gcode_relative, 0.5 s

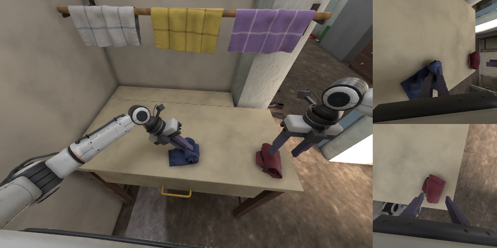R 443 -320 888, 0 1 -100, 0 -100 -1, 71. L 469 31 812, 3 -64 -77, 4 -77 64, 11. Base. Head 6 49. Camera 148 8 1340, 66 7 -75, 10 -100 0

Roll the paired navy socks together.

T2 G91 G1 X-0.4 Y2.3 Z-3.8 A-1.8 B-0.3 C0.5 S6.1
